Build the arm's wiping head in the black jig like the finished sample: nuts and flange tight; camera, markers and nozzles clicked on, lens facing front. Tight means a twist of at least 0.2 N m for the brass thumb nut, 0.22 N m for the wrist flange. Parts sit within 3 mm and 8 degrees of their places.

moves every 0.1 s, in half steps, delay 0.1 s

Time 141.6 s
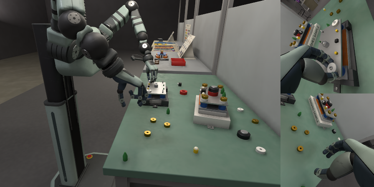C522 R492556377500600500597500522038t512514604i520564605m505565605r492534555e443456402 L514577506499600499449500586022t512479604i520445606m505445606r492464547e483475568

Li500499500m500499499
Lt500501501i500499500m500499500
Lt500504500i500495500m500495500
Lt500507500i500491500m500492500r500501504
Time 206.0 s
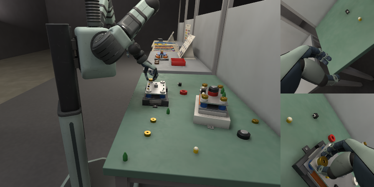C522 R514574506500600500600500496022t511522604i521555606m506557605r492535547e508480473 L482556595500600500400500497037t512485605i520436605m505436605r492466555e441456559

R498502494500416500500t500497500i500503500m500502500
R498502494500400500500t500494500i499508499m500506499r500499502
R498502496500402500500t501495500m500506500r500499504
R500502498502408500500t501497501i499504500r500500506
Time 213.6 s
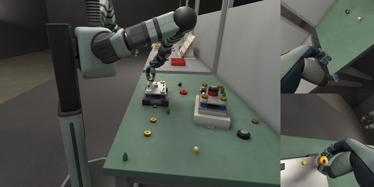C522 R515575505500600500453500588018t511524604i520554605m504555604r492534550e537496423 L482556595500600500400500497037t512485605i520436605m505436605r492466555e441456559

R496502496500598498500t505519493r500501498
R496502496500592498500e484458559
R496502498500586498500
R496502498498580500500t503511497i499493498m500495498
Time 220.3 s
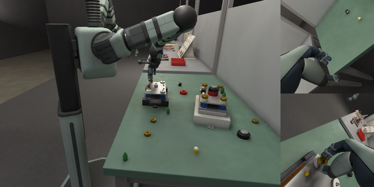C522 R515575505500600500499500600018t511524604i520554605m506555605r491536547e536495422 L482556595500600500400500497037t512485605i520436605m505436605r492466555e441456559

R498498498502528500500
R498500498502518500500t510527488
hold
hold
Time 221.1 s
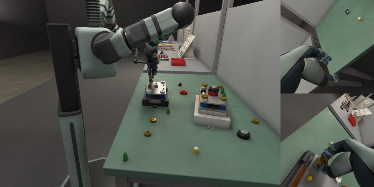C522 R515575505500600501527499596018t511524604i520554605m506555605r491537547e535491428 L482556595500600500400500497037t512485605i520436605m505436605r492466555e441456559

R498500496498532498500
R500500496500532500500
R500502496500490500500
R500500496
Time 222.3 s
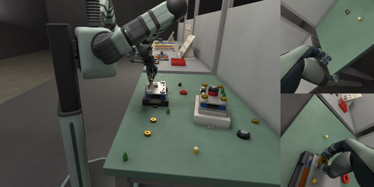C522 R514575505500600501551499586017t515526604i520553605m506556605r491537547e530484440 L482556595500600500400500497037t512485605i520436605m505436605r492466555e441456559

R502500494498538498500t499520491m499483492e466478557
R501502490498538498500t493513494i499490496m499484493
R499504486498534500500t493508497i499490497m499486494
R499502486498522500500
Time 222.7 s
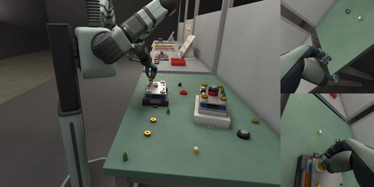C522 R514574507501600501572499569000t523543597i518548603m505552604r491537547e523480452 L482556596500600500400500497037t512485605i520436605m505436605r492466555e441456558

Rt494509496m499485494
Rt494511495i499489496m499483493
hold
Rt494509496
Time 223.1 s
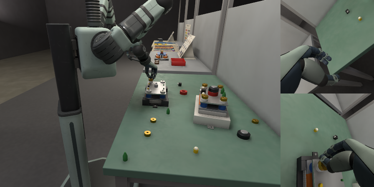C522 R514574507500600501578499562000t522542599i518547604m506553605r491537547e520478456 L482556596500600500400500497037t512485605i520436605m505436605r492466555e441456558

R499504486t494508496i499490496m498484493
R497502488t493506497i499491497m498486494
R497494490t493504498i499492497
R497482490t493503499i499493497m498488495
R497476490t493502499i499494497
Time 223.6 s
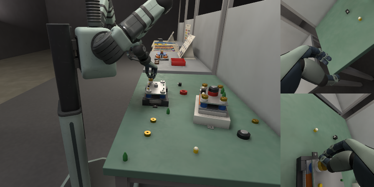C522 R514574507501600501578499562000t522542599i519547605m506552606r491537547e520478456 L482556595500600500400500497037t512485605i520436605m505436605r492466555e441456558

R497478492t494503500i499494498
R497486492t493496501i500499499m499495497r500499502
R498494494t493484504i500509501m500509501r501498505
Rt493476504i501515500m501520503r500499506
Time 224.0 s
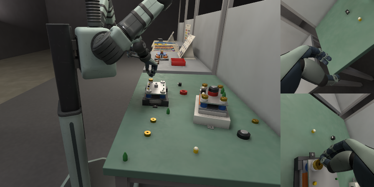C522 R514569506501600500578500562000t519540600i520548605m505543602r491536547e518475453 L482556595500600500400500497037t512485605i520436605m505436605r492466555e441456558

Rt496478503i500515501m501518502r500498506
Rr500499504
Rm500504500
hold
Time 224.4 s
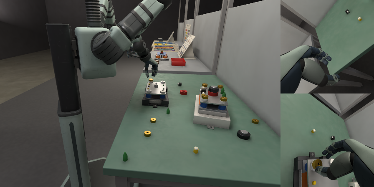C522 R514569506500600500578500562033t512517604i520562605m506563605r491534554e518475453 L482556595500600500400500497037t512485605i520436605m505436605r492466555e441456559

hold
R500500494
R499502492
R499504492
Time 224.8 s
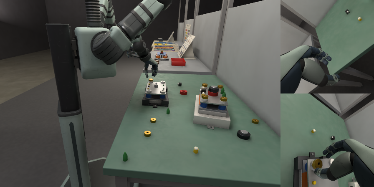C522 R514569506500600500578500562036t512515604i520563605m505564605r492534555e519475453 L482556595500600500400500497037t512485605i520436605m505436605r492466555e441456559

R498510494
R498518496
R498526496
R500524498
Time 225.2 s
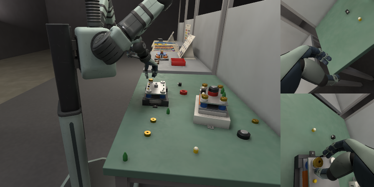C522 R514571505500600500578500562036t512515604i520563605m505564605r492534555e519476453 L482556595500600500400500497037t512485605i520436605m505436605r492466555e441456559

R500520498
hold
R498504496
hold
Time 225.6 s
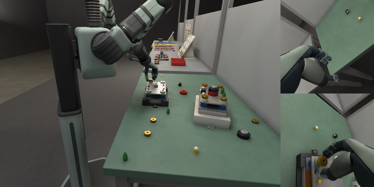C522 R514574505500600500578500562036t512515604i520563605m505564605r492534555e520478456 L482556595500600500400500497037t512485605i520436605m505436605r492466555e441456559

hold
R500502498500470500500t500502500i500499500m500498500
R500502498500438500500t501504500i500498500
R502502496502422502500t500503500i500497500
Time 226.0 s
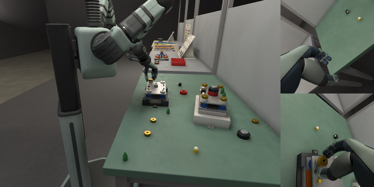C522 R514574505500600499574500568036t512515604i520563605m505564605r492534555e522479453 L482556595500600500400500497037t512485605i520436605m505436605r492466555e441456559

R502502494502422502500t500505500i500494500m500496500e565566373
R500502496502422500500t500507500i500492500m500493500
R498502500502440500500t500510500i500490500m500490500
R498502500502470500500t500509500i500498499m500491500
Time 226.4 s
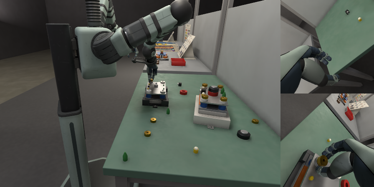C522 R515575505500600500527500596026t513520604i520558606m505559605r492534555e535490429 L482556595500600500400500497037t512485605i520436605m505436605r492466555e441456559

R496502498500490500500t501506498i499495498m500498498r500500499
Rt502518493i499491496m500494496r500500498
Rt503526488i498486495m499490494
Rm499489495r500500498
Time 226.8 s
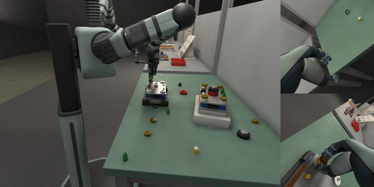C522 R515575505500600500514500599019t513524604i520555605m505556605r492534554e536493424 L482556595500600500400500497037t512485605i520436605m505436605r492466555e441456559

Rt502526489i498485495m500487495r500500498
R498500500500510500500i498484495m500487495r500500498
R500500498500524500500r500500498
R500500498500532500500r500500498
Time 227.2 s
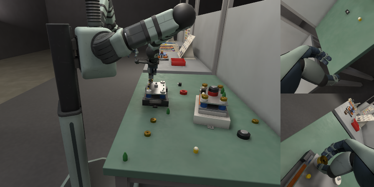C522 R515575505500600500516500599018t513525604i520555605m505555605r492534552e535493425 L482556595500600500400500497037t512485605i520436605m505436605r492466555e441456559

R500500498500536498500
R500500498500536498500t505526489i497486495r500500498
R500500498500536500500
R502500496500536500500
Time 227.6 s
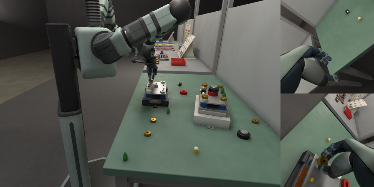C522 R515575505500600500539500592017t509525603i521554605m505556605r492534550e533487433 L482556595500600500400500497037t512485605i520436605m505436605r492466555e441456559

R502500496500538500500t509526489m500486494r500501498e472474554
R502500496500528498500
R502500496500514498500
Rt513526489r500501499
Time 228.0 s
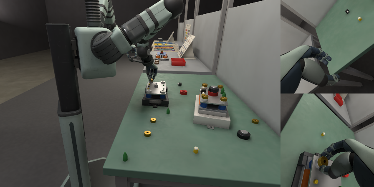C522 R514575505500600501560499580016t506526603i521553605m505556605r492535548e528483444 L482556595500600500400500497037t512485605i520436605m505436605r492466555e441456559

hold
Rt515526489r500501500
R502500494498510500500
R502500494498520500500
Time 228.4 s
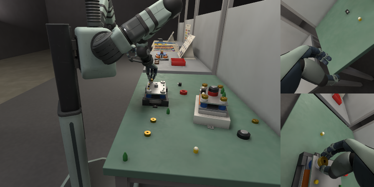C522 R514575505500600501561499579016t506526603i521553605m506556605r492536547e528482445 L482556595500600500400500497037t512485605i520436605m505436605r492466555e441456559

R500500496498528500500t515527488i497487495m499485493
R500500494500530500500
R500500494500526500500
R502500494500520500500
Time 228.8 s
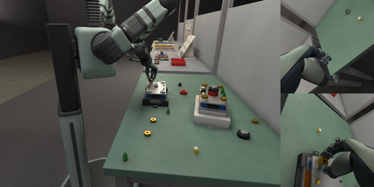C522 R514575505500600500573500569017t508525603i521553605m506557605r492536547e523479452 L482556595500600500400500497037t512485605i520436605m505436605r492466555e441456559

R503500492498514498500t503522490m498483493
R501502488498512500500t493513495i498489497m499486495
R497502486498510500500t492507497
R497504484498510500500t493508497i498489496m500487495
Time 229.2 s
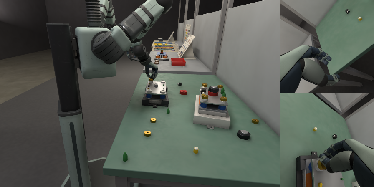C522 R515574507500600501580499560000t524543597i519548603m505553604r492536547e519478456 L482556596500600500400500497037t512485605i520436605m505436605r492466555e441456558

R499504484498508500500t493510495i498488495m499485494
hold
Ri498487495
hold
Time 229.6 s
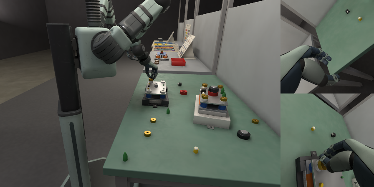C522 R515574507501600502583499556000t523543598i520547604m505553605r492536547e518477458 L482556596500600500400500497037t512485605i520436605m505436605r492466555e441456558

Rt493510496i497488496m500485494
R497506486t493509496i497489496m500486494
R497506488
R497498488t492507497m499487495
R497486490t492505498i498491496m499488495
R497478490t492503499i499492497m500489496
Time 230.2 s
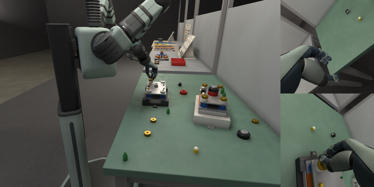C522 R515574507501600501583499556000t523542599i520547605m505552605r492536547e518477458 L482556595500600500400500497037t512485605i520436605m505436605r492466555e441456558

R497476490t494502499m500490496e500488478
R497482492t494499500i499496498m500493497
R496490494t493489503i500504500m500504500r500499504
R498498498t493478505i501514501m500518503r500498507
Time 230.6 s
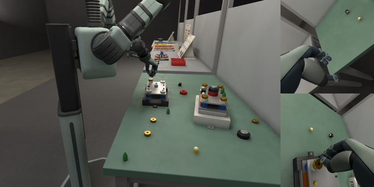C522 R515569506500600501583499556000t520540600i520547605m505544602r492536547e517474455 L482556595500600500400500497037t512485605i520436605m505436605r492466555e441456558

Rt494476504i501515501m500519503r500499506
Rt497483502i500513500r500499505
hold
hold
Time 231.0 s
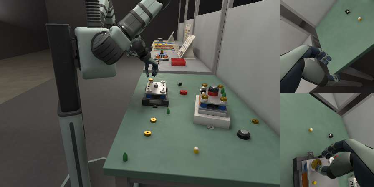C522 R515568506500600500583500556031t513518605i520561606m505562606r492534554e517474454 L482556595500600500400500497037t512485605i520436605m505436605r492466555e441456559

hold
R500496496t500501500i500499500m500498500
R508468493500508500500t500499500i500501500m500501500
R519440489500516500500
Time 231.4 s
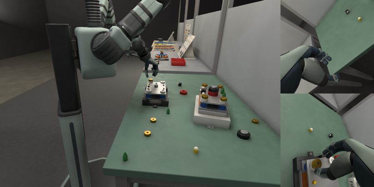C522 R515568506500600500583500556036t512515605i520563605m505564606r492534555e517474454 L482556595500600500400500497037t512485605i520436605m505436605r492466555e441456559

R546438475500526500500
R571454459500532500500
R591472452500534500500
R597486449500536500500e524510448
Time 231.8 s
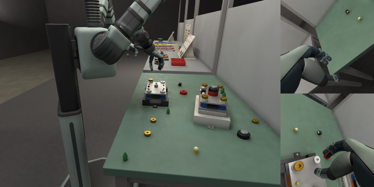C522 R523557501500600500591500541037t512515605i520564605m505565606r492534555e516468443 L481556595500600500400500497037t512485605i520436605m505436605r492466555e441456559

R597496449500536500500e527516458
R595502449498536500500e516508467
R595502449498534498500e504500476
R595502447500534498500e507506479
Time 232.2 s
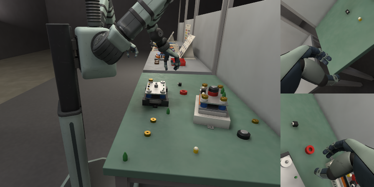C522 R544555491499600500599501517037t512515605i520564605m505565606r492534555e520470434 L482556595500600500400500497037t512485605i520436605m505436605r492466555e441456559

R594502445502534498500
R592504441500536498500
R592504437500536498500
R588504436500534498500
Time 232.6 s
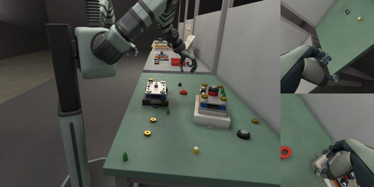C522 R564555479500600500600500492037t512514605i520564605m505565606r492534555e523472429 L482556595500600500400500497037t512485605i520436605m505436605r492466555e441456559

R585502432500534498500
R581502430500534500500
R577504424500536500500
R575504421500536498500e510514505
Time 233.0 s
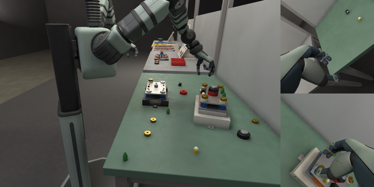C522 R582556465500600500594500467037t512514605i520564605m505565606r492534555e526476427 L482556595500600500400500497037t512485605i520436605m505436605r492466555e441456559

R572504419500534498500
R570502419500534498500
R568504415500534500500
R568506415500534500500
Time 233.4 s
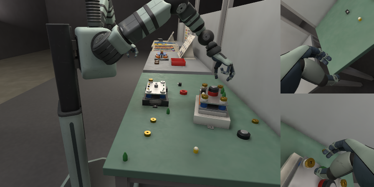C522 R597556449500600500583500444037t512514605i520564605m505565606r492534555e529480427 L482556595500600500400500497037t512485605i520436605m505436605r492466555e441456559

R566510415500534498500
R564520417500532498500
R561536422500520498500
R555554428
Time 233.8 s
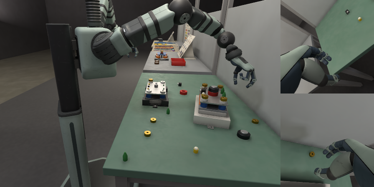C522 R611558431500600500567501426037t512514605i520564605m505565606r492534555e534490430 L482556595500600500400500497037t512485605i520436605m505436605r492466555e441456559

R546572439
R535586453
R520590471
R509584483
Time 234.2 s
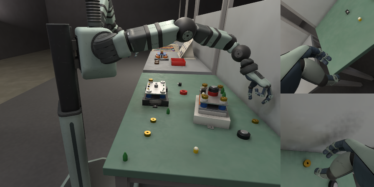C522 R621572418500600500565500424037t512514605i520564605m505565606r492534555e540506431 L482556595500600500400500497037t512485605i520436605m505436605r492466555e441456559

R502564494
R500544498
R498522498
R496508498
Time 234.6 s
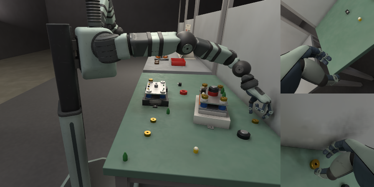C522 R623586416500600500565500424037t512514605i520564605m505565606r492534555e541517432 L482556595500600500400500497037t512485605i520436605m505436605r492466555e441456559

hold
hold
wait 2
R494500500
hold
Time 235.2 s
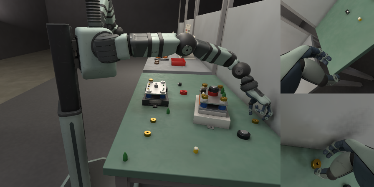C522 R623587416500600500565500424037t512514605i520564605m505565606r492534555e541518432 L482556595500600500400500497037t512485605i520436605m505436605r492466555e441456559

hold
hold
R496510498
R494518498
R494524500
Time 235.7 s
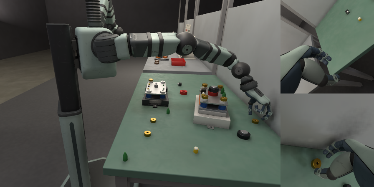C522 R623588416500600500565500424037t512514605i520564605m505565606r492534555e541518432 L482556595500600500400500497037t512485605i520436605m505436605r492466555e441456559

R496524500t500503500i500499500m500497499
R498520498t500506500i500495500m500494499
R496514498i500492500m500491500
R496508498t500505500i500490500m500495500
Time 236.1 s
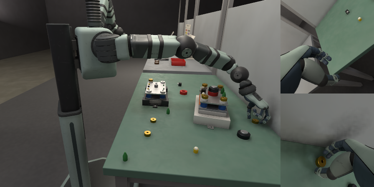C522 R622592416500600500565500424033t512517605i520563605m505562605r492534555e541521432 L482556595500600500400500497037t512485605i520436605m505436605r492466555e441456559

Rt500505500i500496500m500495500
Rt500505500i500496500m500496500
Rt500501500i500499500m500499500
Rt500505498i499497499m500498499r500500499
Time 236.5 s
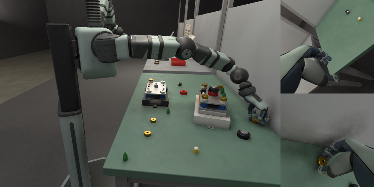C522 R622593416500600500565500424021t513522605i520556605m505556606r492534555e541522433 L482556595500600500400500497037t512485605i520436605m505436605r492466555e441456559

Rt501509497i499495498m500496498r500500497
R496496498
R496466498500492500500t501510498i500495499m500495499
R496432498500480500500r500500498
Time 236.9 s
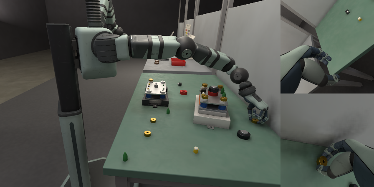C522 R622592416500600500565500424020t513523604i520555605m505555605r492534553e541521432 L482556595500600500400500497037t512485605i520436605m505436605r492466555e441456559

R496406498500470500500t501510498i499494499m500495498r500500498
R494398500500464500500r500500498
R488398505500462500500r500500498
R483402513500460500500t501511497r500500498
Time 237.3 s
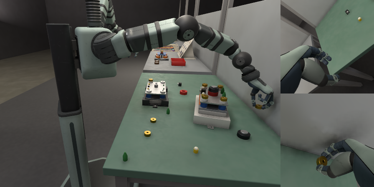C522 R622573417500600500580499440019t513523604i520554605m505555605r492534551e539502423 L482556595500600500400500497037t512485605i520436605m505436605r492466555e441456559

R470410526500460500500r500501498e463426453
R456420537500460500500t501512497i499494498m500495498r500501498e459432453
R441440550500462502500e459442457
R432460559500462502500r500501499e459450463
